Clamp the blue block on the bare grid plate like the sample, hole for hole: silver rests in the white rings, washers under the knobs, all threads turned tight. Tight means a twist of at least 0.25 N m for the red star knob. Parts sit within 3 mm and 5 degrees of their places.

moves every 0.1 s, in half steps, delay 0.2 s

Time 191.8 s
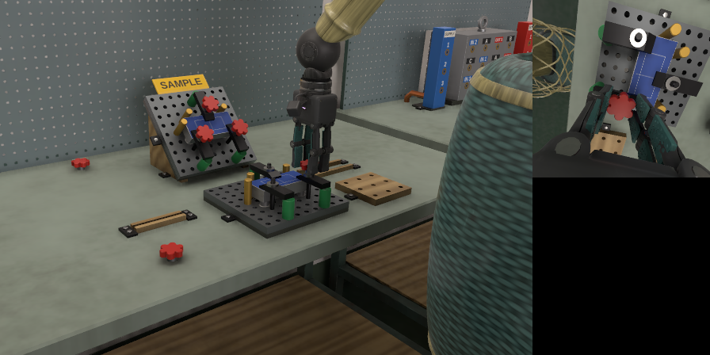C521 R525596522498600500442499581039e597449484

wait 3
R503500496499450498514
R505500496499404498500
R503500496497388499500e539500603
R499498498498388501500
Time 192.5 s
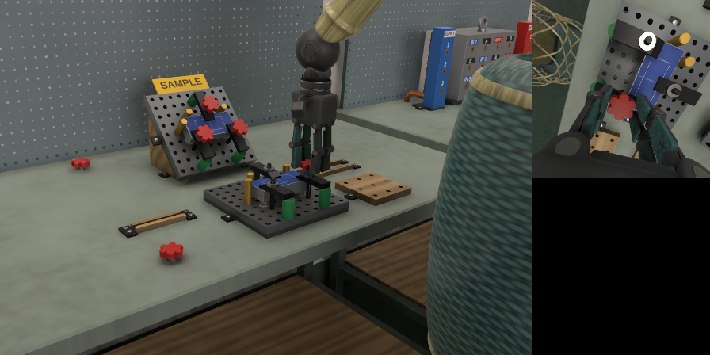C521 R525596522499600500424500565047e598449487

R497500499500390500500e536510605
R498500501500390500500
R499500503498392501500
R500500500499392503500
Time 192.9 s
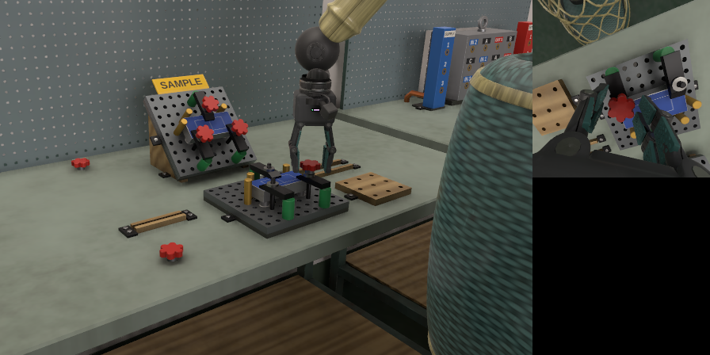C521 R525595522500600500401500486053e606450509

R500500500501390502500e530534601
R500500500500392500500
R498500501500390500500
R498500501500390500500e523554595
